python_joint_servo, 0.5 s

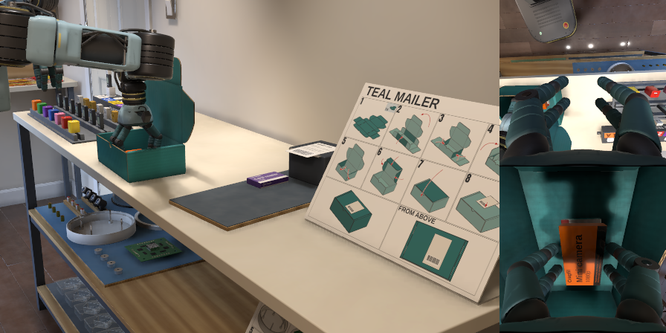R joints 80 18 -97 86 -100 80 82, 469 -24 856, 0 0 -100, -97 23 0, 65, tips 18 -41 131, 19 41 131, -19 41 131, -19 -41 131. L joints 71 62 -58 130 -87 107 141, 363 216 1025, 0 0 -100, 26 97 0, 39, tips 18 28 131, 19 -28 131, -19 -27 131, -19 28 131. Torso joints 701. Base. Camera -415 -1352 1275, 67 69 -28, 72 -70 -1
right.servo_j([1.389, 0.313, -1.685, 1.497, -1.740, 1.390, 1.439])
right.gripper.move(0.065)
right.move_thumb(0.018, -0.041, 0.131)
right.move_index(0.019, 0.041, 0.131)
right.move_middle(-0.019, 0.041, 0.131)
right.move_ring(-0.019, -0.041, 0.131)
left.servo_j([1.236, 1.089, -1.006, 2.272, -1.520, 1.871, 2.457])
left.gripper.move(0.039)
left.move_thumb(0.018, 0.028, 0.131)
left.move_index(0.019, -0.028, 0.131)
left.move_middle(-0.019, -0.027, 0.131)
left.move_ring(-0.019, 0.028, 0.131)
torso.move(0.701)
base.move(0.000, 0.000, 0.000)

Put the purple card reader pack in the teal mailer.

right.servo_j([1.494, 0.528, -1.599, 1.746, -1.652, 1.514, 1.661])
right.gripper.move(0.067)
right.move_ring(-0.019, -0.042, 0.131)
left.servo_j([1.237, 1.087, -1.006, 2.272, -1.520, 1.871, 2.459])
left.gripper.move(0.040)
left.move_thumb(0.018, 0.027, 0.131)
left.move_index(0.019, -0.027, 0.132)
